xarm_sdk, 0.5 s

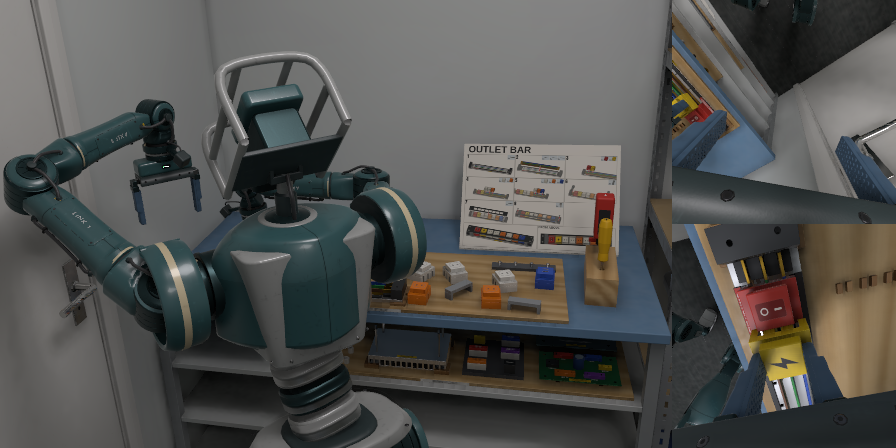R 522 -139 86, -4 -5 -100, 73 -68 1, 37. L 403 103 316, 0 0 -100, 0 100 0, 110. Base. Camera -1005 458 836, 82 -44 -38, -49 -87 -6
right.set_servo_cartesian([522.5, -139.4, 85.9, 179.6, 3.7, 47.0])
right.set_gripper_position(284)
left.set_servo_cartesian([403.3, 103.3, 315.8, -180.0, 0.0, -180.0])
left.set_gripper_position(850)
base.move(0.0, 0.0, 0.0)

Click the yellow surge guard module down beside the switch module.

right.set_servo_cartesian([517.8, -138.8, 83.1, 180.2, 10.7, 47.6])
right.set_gripper_position(208)
left.set_servo_cartesian([403.6, 103.5, 315.3, -180.0, 0.0, -180.0])
base.move(0.1, 0.1, 0.0)
